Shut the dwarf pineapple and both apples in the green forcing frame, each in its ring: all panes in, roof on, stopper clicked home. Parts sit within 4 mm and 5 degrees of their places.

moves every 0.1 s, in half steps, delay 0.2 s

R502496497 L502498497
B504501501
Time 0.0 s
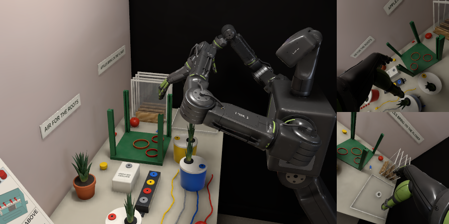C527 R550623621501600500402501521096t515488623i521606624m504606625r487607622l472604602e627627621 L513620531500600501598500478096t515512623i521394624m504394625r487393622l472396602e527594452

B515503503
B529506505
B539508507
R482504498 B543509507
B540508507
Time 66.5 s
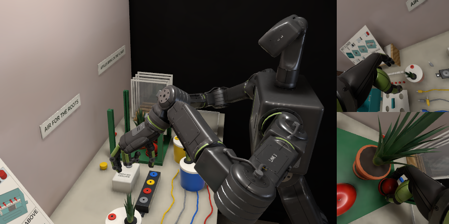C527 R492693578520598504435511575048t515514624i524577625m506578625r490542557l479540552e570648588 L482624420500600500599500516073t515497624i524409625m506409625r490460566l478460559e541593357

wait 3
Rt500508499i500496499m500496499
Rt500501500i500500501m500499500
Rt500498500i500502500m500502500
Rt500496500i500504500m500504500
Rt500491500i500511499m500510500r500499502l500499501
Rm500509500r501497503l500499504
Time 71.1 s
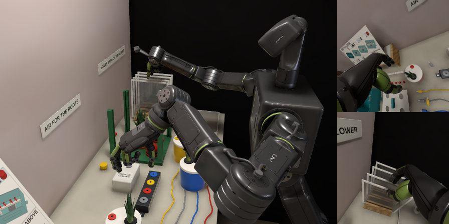C527 R479635637471592526525480595025t515527624i524567625m506566626r490540566l479539560e558624593 L482624420500600500599500516073t515497624i524409625m506409625r490460566l478460559e541593357

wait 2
R502514501498500503500t500501500i500499500m500499500
R499532504495500504500i500501500
R501542506494500501500t500507499i499497500m500496499r500500499l500500499
R499544504496500502500t500502500i500498500m500498500r500501500l500500499e507512500
R502538501t501508498i500496499m500496498r500500499
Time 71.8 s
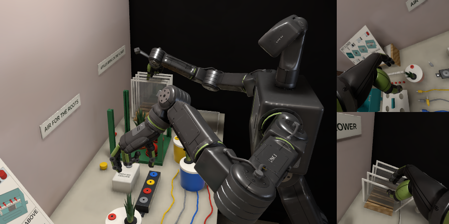C527 R478639638470592525525482595023t515528624i524566625m506566626r490540566l479539560e559626593 L482624420500600500599500516073t515497624i524409625m506409625r490460566l478460559e541593357

R503530499t500499500i500499500m500501500r500500501l500500501
R503516499m500501500
hold
hold
Rt500503500i500495500m500496500
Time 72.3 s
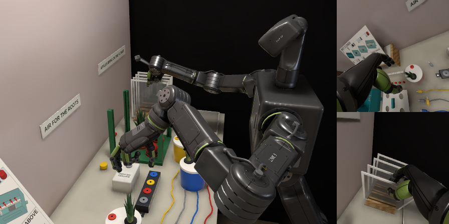C527 R478649638469592523525484595017t515532624i523564625m506564625r490540566l478539560e561629593 L482624421500600500599500516073t515497624i524409625m506409625r490460566l478460559e541593357

hold
Ri500495500m500496500
Rt500503500i500495500m500496500
Ri500495500m500496500
Rt500503500i500495500m500496500
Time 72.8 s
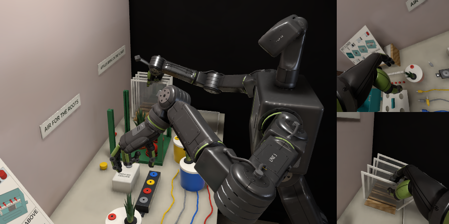C527 R478649638469592523525484595011t515533624i523559625m506560625r490540566l478539560e561629593 L482624420500600500599500516073t515497624i524409625m506409625r490460566l478460559e541593357

Rt500503501i500495500m500495501
Ri500495500
Ri500498500m500495500
Rt501517493i498491496m499493495r500500498l501500498
Rt504534482i495483491m498486490r500500497l501500497
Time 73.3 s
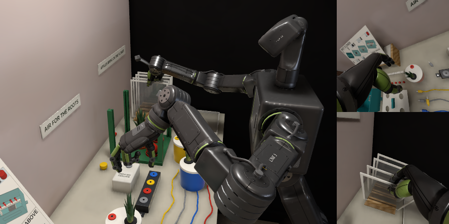C527 R478648638469592523525484595002t515536625i524553626m506554626r490540566l478539560e561629593 L482624420500600500599500516073t515497624i524409625m506409625r490460566l478460559e541593357

Rt507545470i494477487m498480486
Rt507543472r500500497l501500497
Rt506544471i490476487m495479487r500500497
Rt507543472l501500497
Ri493475486r500500497
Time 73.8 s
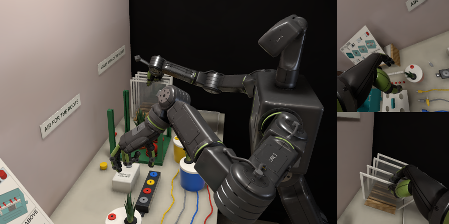C527 R478649638469592523525484595000t515540623i524552625m507552624r490540563l479539557e561629593 L482624421500600500599500516073t515497624i524409625m506409625r490460566l478460559e541593357

hold
Rr500501497l500500498
hold
R502496497
Rr499501498l500501499
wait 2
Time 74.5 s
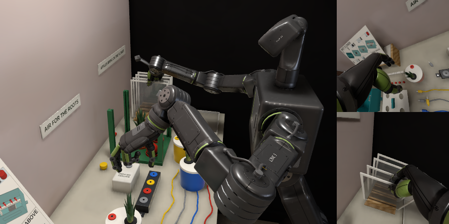C527 R478649638469592523525484595000t515540623i524552625m507552625r491541558l479539553e561629593 L482624421500600500599500516073t515497624i524409625m506409625r490460566l478460559e541593357

R504474498t508543472i493475486r500501499l500501499
R504450498
R503432499
R502424497
R503414485
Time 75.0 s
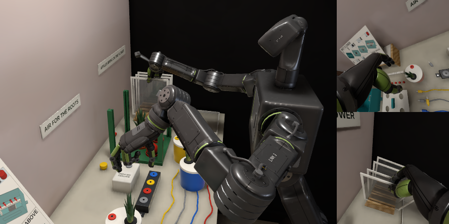C527 R478642638469592523525484595000t515540623i524552626m507552625r490542556l478541551e560627593 L482624421500600500599500516073t515497624i524409625m506409625r490460566l478460559e541593357

R500408471
R499404458
R499404447e469452485
R499406440e469448482
R499412440
